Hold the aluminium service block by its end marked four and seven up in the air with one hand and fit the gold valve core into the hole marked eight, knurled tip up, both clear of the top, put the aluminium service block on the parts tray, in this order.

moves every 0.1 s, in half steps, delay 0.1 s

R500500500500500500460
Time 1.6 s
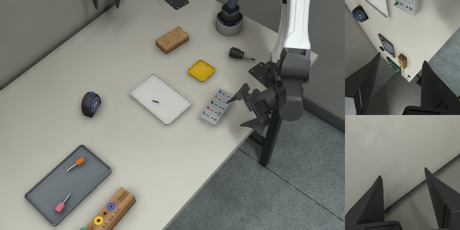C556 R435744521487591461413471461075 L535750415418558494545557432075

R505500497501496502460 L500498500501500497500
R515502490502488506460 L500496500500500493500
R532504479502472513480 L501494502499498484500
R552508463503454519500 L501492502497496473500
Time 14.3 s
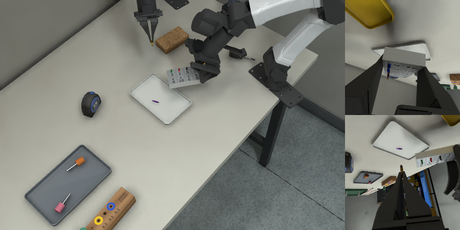C556 R474745482511582444599491506004 L512761461444582496510501400060

L425452521498542525500
L425452521499542524500
L429454520499540524500
L433454522501538523500
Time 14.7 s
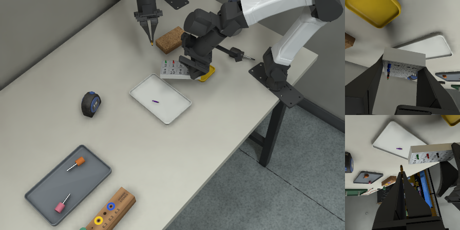C556 R474745482511582444599491506004 L507760465444582510485502401060

L436456523500534522500
L438456522500530522500
L442458517501526523500
L447458518501522523500
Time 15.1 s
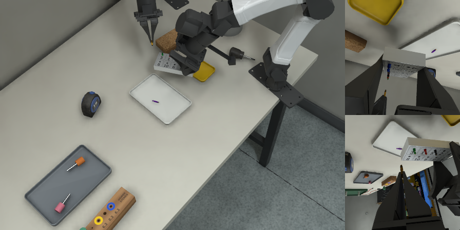C556 R474745482511582444599491506004 L502759468447582522465502406060

L453460516503516522500
L456460512502510521500
hold
hold
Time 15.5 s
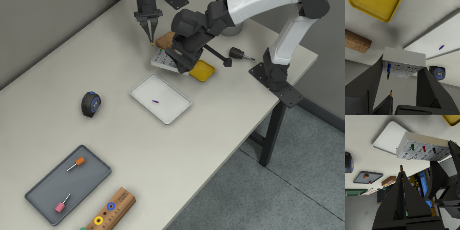C556 R474745482511582444599491506004 L500759470448581527457502410060

L463460505503504522500
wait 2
R506504491
R513508480
R515516471499502498500
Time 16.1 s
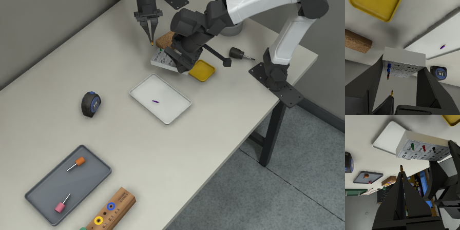C556 R474745482511582444599491506004 L500759470449581527456502410060

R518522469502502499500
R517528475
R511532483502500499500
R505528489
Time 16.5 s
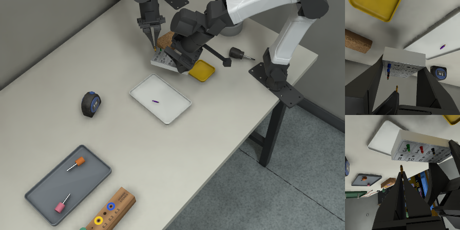C556 R477748478511583445599490505004 L500759470448581527456502410060

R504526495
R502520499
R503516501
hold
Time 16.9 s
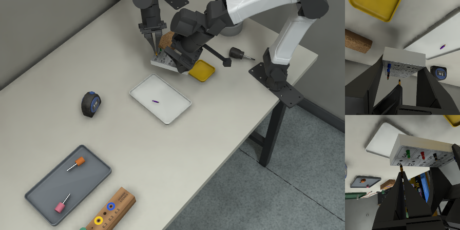C556 R477752477511583445599490505004 L500759470449581527456502410060

hold
hold
R504502502
R503498505499500498500
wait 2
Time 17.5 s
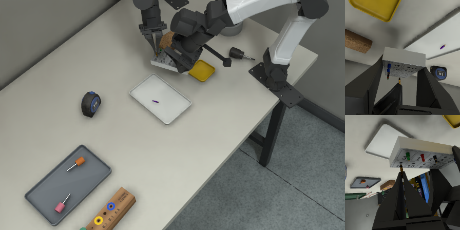C556 R477752477511583445599490505004 L500759470449581527456502410060

R506498501
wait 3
R500498500500500500500
R499500498
R502502499500500500500
R502504499
R501506497
hold
hold
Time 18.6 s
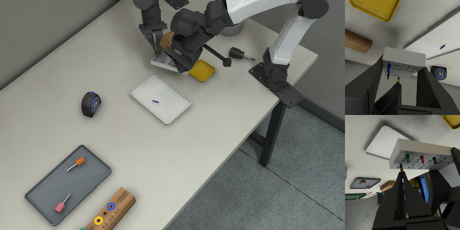C556 R477753478511583445599490505004 L500759470448581527456502410060

R498508501
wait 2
R503502501
R501500502
R498506501
R501510502
R503512501501500502500
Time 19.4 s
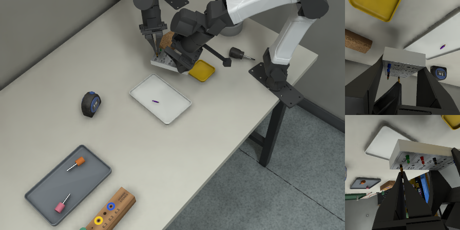C556 R477753477511583445599490504004 L500759470448581527456502410060

hold
hold
hold
R499514506
R499516506
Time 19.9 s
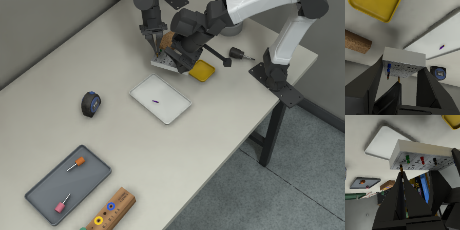C556 R477754477511582444599490505004 L500759470449582527456502410060

R502520506
R500522507
R498522508
R501524509
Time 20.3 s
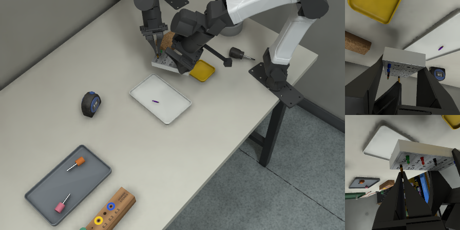C556 R478754477512582443599490505004 L501759469449582526457502410060

R497524509
R495524511
hold
hold
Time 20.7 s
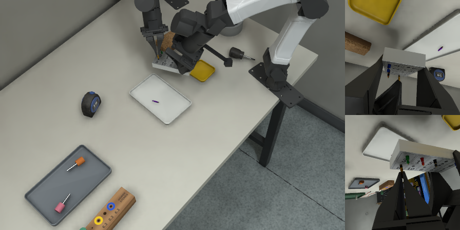C556 R478756477512581443599490505004 L501760469450583526457502410060

hold
R496522512
R496524512
R499526513
R500526512
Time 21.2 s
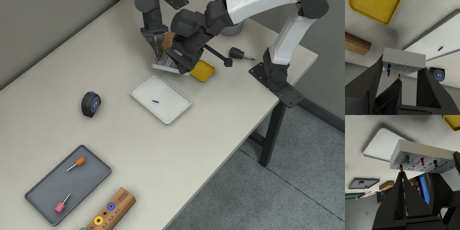C556 R478756477512581443599490505004 L501760469450583526457502410060

R497528514
R497528514507502500500
R499530513
R502530513507500500500
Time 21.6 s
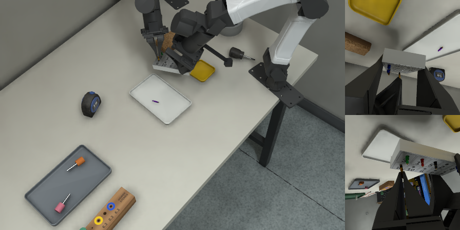C556 R478758477512581442599489505004 L501760469450583526457502410060

L453456512
hold
hold
hold
R499522513
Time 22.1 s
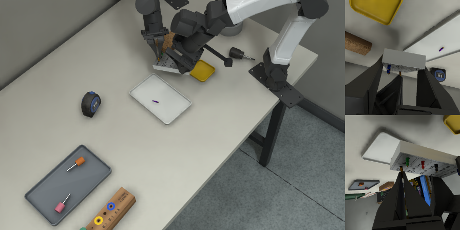C556 R478759477512581442599489505004 L501760470450582526456502410060

R500524514
R500524514507500500500
R498526516
R503528515
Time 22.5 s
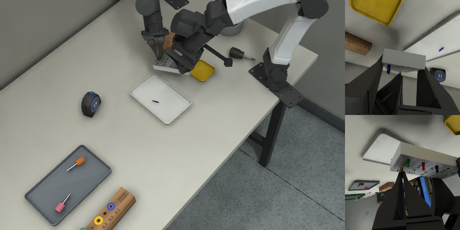C556 R478760477512581442599489505004 L501760470450583526456502410060

R499528517
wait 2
R500526519
hold
R498524518
R497516521
R498510523513500501500
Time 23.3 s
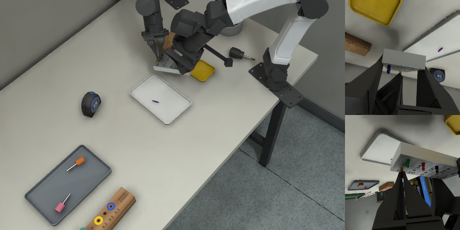C556 R478760476512580441599489505004 L501760469450583526457502410060

R501516523
R504526521512498500500
R502530521
R503532519509500499500
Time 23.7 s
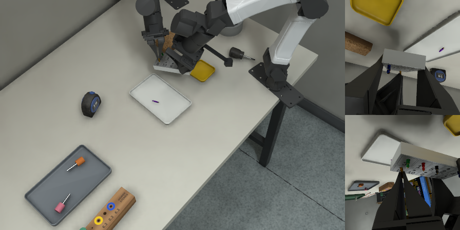C556 R479760477513580442599489506004 L501760470450583526456503410060

hold
hold
hold
R498518523514500500500
R496512524516500502500
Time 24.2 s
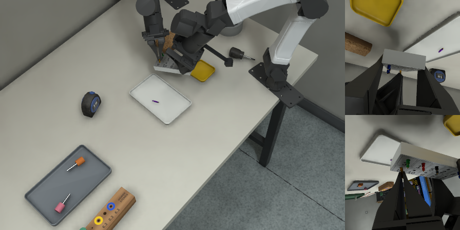C556 R479761477513580441599489506004 L501760470451583526457503410060

R501518523514500500500
R502528521512500500500
R505532518511498498500
R500536519
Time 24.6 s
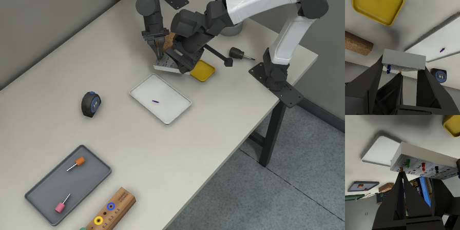C556 R479760477513581442599488506004 L501760470451583527456503410060

hold
R504534521512500500500
hold
hold
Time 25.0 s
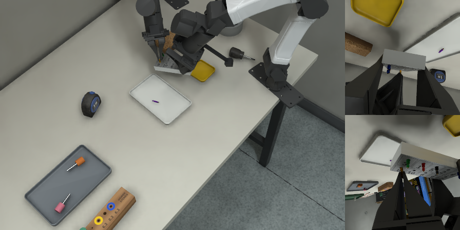C556 R479761477513580441599488506004 L502760470451583526457503410060

R498522525516500499500
R496514527517500501500
R501520528
R504530524513498498500
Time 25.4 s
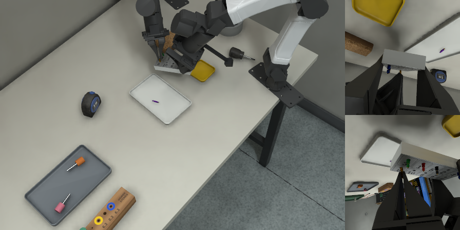C556 R479761477513581443599488506004 L501760470451583528456504410060

R503536522511500498500
R505538523
R502538525
hold
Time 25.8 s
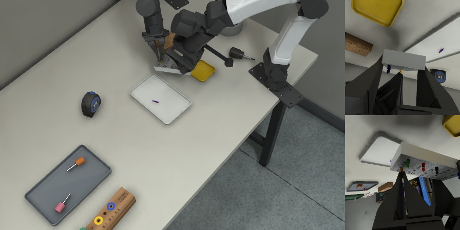C556 R479761477514580441599488506004 L502760470451583526456503410060

hold
hold
R500524529516500499500
R498516530519500500500
R504524531
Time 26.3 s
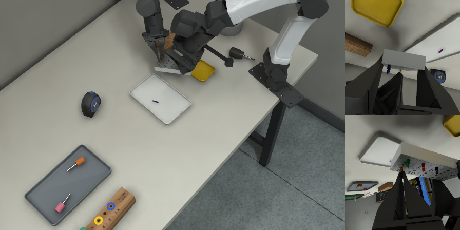C556 R479761477513580441599488506004 L502760470451583527456503410060

R507532529515498497500
R504538528
R506542527
R503540529
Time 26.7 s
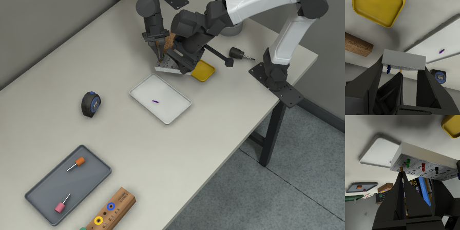C556 R479762477514580442599487507004 L502760470452583527456504410060

R504536531516498499500
R502536532
hold
R500534533
R498524533519500500500
R500518533
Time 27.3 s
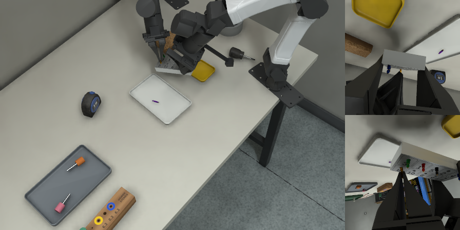C556 R480762477515579441599487507004 L502760470452584526457503410060

R503524534
R505534530515498497500
R505538530
R508542531
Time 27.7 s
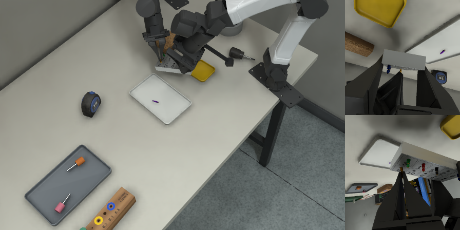C556 R479762478515580442599487507004 L502760470452583528456504410060

hold
hold
hold
R501528535521500498500
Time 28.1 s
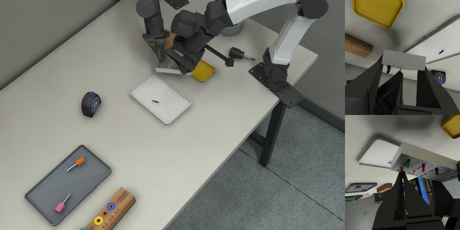C556 R480763477515579441599486507004 L502760470452584527456504410060

R501520538522500500500
R505526537521498498500
R506536534517498496500
R509542532
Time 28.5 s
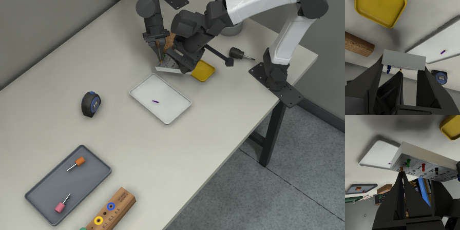C556 R480762478515580443599486507004 L502760471452583528456505410060

R511544531515498497500
R506542534
hold
hold
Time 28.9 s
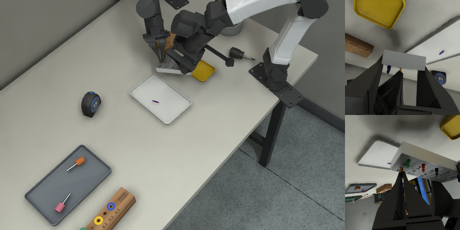C556 R480763477516579441599486508004 L502760470452584527456504410060

hold
R503528534519500500500 L445450503503502534500
R500518529517500501500 L446448502505502537500
R498504523514500503500 L446444502507502541500
R497492514509500503500 L445440500507500543500
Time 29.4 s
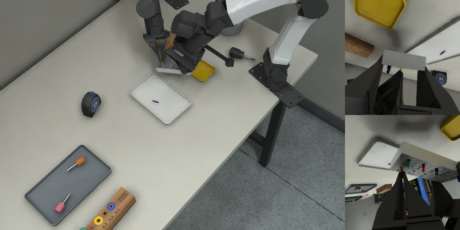C556 R480763478516580442599486507004 L502761470452583528456504410060

R492482505508500504500 L444438498506500546500
R493474500505500504500 L447436499506500549500
R489472498505502504500 L448436501507502551500
R491476497 L451436501507502551500
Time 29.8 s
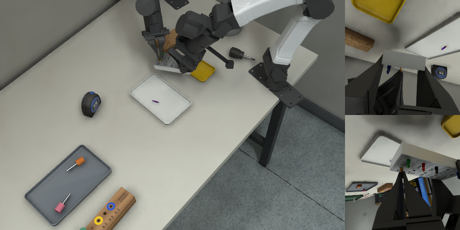C556 R479760478514581443599488507004 L501759470445578530456504410060

R491478494504500502500 L453438502507502548500
R491480494502500503500 L456438502507502543500
R492482496 L457440504506504539500
R491488497502502503500 L458442506504504536500
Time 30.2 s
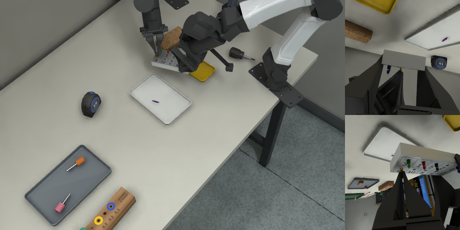C556 R477755476512582444599490507004 L500757469434568531457501410060

R493494497
L463446505503504529500
hold
R496500498
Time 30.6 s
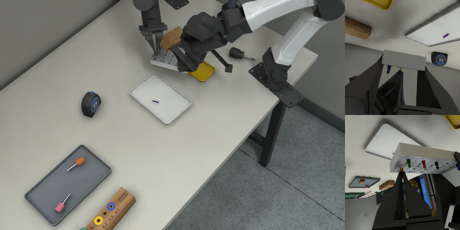C556 R477753476511583445599491506004 L499756470431565532458500409060

R496500498498500501500
R497500499494502499500
R497498499488502496500
R497500499485502495500
R497500499486502497500
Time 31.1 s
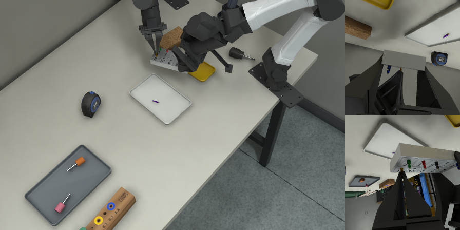C556 R477753476512580442599489506004 L499756469431565532458500409060

R499504498490502499500
R499508498
R497510499
R496508501
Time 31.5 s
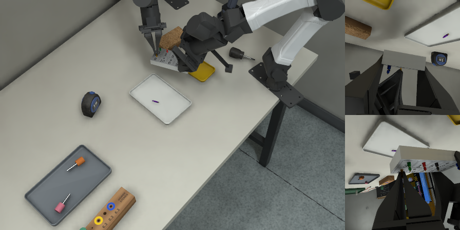C556 R477754476512577438599489506004 L499756469431565532458500409060

R497504499499500498500
hold
hold
R497502499500500500510
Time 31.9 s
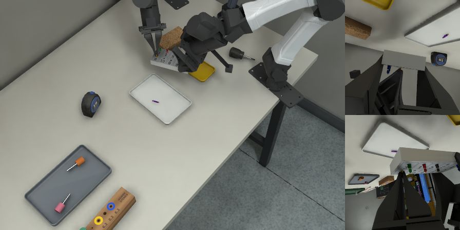C556 R477755476513577437599488506004 L499757469431565532458500409060

hold
hold
hold
R498500501
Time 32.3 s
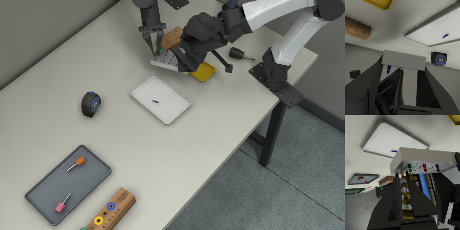C556 R477755476513577437599488506014 L499757469431565532458500409060

R496488505498500501500
R493474512
R495458522
R497448528
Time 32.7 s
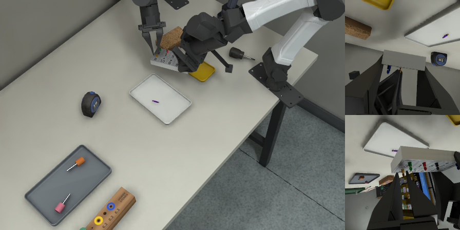C556 R476753478513577438599489506014 L499757469431565532458500409060

R498446533
R498452533
R499464527498500501500
R499474520
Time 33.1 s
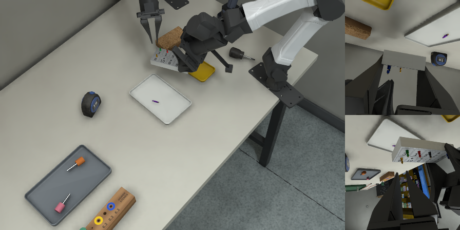C556 R476745483512577437599489506014 L499757469431565532458500409060

R498482511
hold
hold
hold
R506496501503500501500 L463450503502508525500
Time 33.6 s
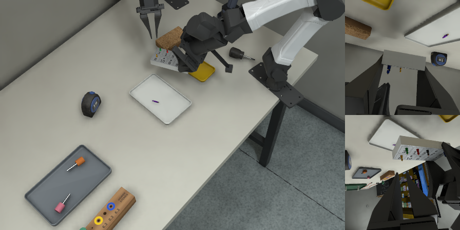C556 R476743485512577437599489506014 L499757469431565532458500409060

R512498504510502501500 L461452499502510525500
R516498506519508500500 L458456491501514523500
R525498510526510500500 L455458482501518523500
R529496512532512501500 L451458470500522526500
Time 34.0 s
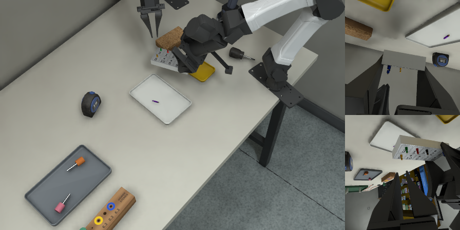C556 R477743485511579440599489505014 L499757469432565534456501410060

R530494514534512504500 L449460462500526526500
R527492511529510505500 L447466451500532526500
R521492510525508505500 L446472447499536524500
R515494509518506505500 L447480444502536525500
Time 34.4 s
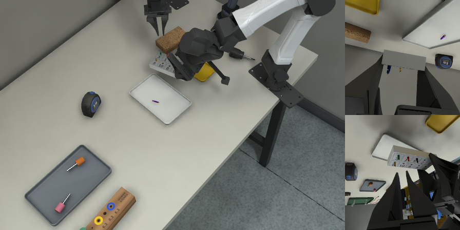C556 R482742487506589456599491495014 L497759463437565544444502417060

R512496504512504504500 L450486446502534525500
L452494453504530524500
L456502459504526521500
L461508473504520521500
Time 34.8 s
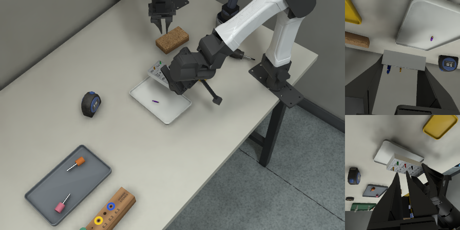C556 R484741489503593463599494492014 L493762454445563554430501428060

L467510486505516518500
L471500495
L469488501
L471476503
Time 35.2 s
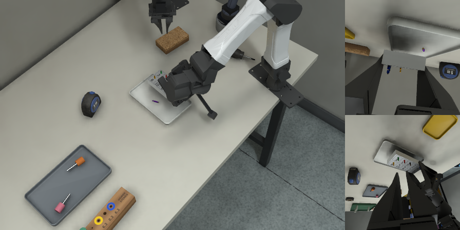C556 R484741489503593463599494492014 L492770449449563559425501434060

hold
hold
hold
L474474505
L472480501
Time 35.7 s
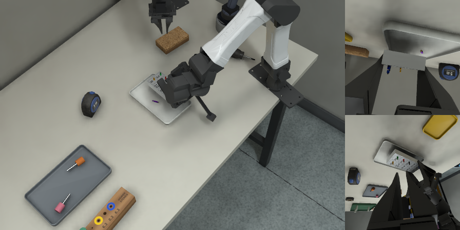C556 R484741489503593463599494492014 L491771449449563559425500434060

L472486501
L472490501
L473488503
L476484506
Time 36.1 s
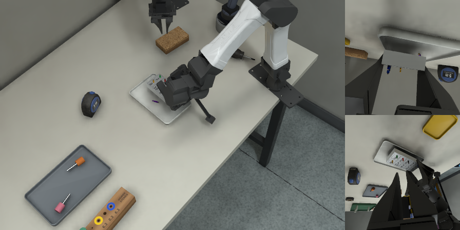C556 R484741489503593463599494492014 L491773448449563559425500434060

hold
hold
hold
L477476508
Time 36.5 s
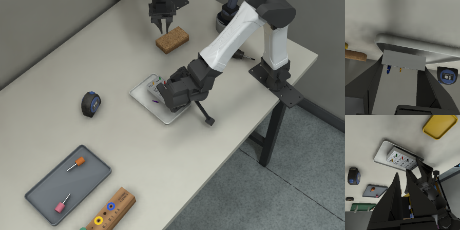C556 R484741489503593463599494492014 L491775448449563559425500434060

L478482510507502514500
L478484507
L478484507
L477480508
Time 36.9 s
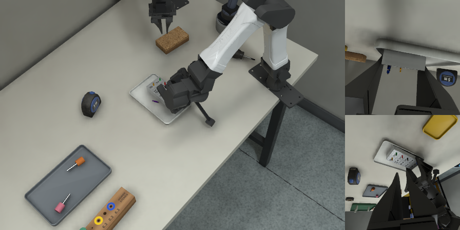C556 R484741489503593463599494492014 L491777448449563559425500434060

L477480505
L484484508505502511500
L492490510504502507500
L497496507504500502500
L500500507504500499500
